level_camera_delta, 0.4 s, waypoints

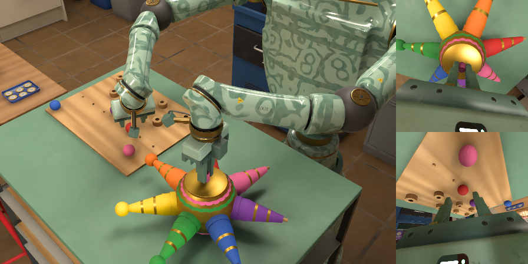R -200 760 931, -17 86 48, -94 -1 -33, 50. L 6 687 651, -1 100 0, 57 1 82, 16. Base. Camera 1700, -1 65 76, 100 2 0

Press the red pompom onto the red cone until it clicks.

R493513508504499500500 L499504501500500500484 B500500500
